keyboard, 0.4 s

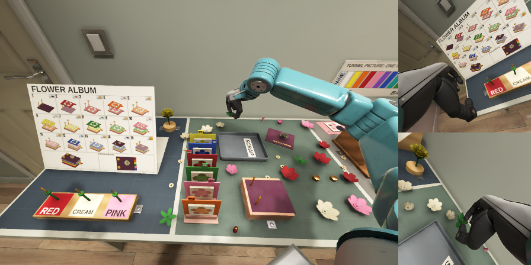R 135 338 482, 4 100 1, -26 0 97, 4, tips 18 33 106, 18 61 108, 6 43 72. L -460 270 116, 0 100 0, 23 0 -97, 27, tips 16 -18 107, 16 -76 107, 6 -43 74. Base. Head -26 42. Camera 454, 0 67 74, 100 0 0

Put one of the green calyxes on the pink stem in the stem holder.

R> a68 r43 s44 q15 l1 x1
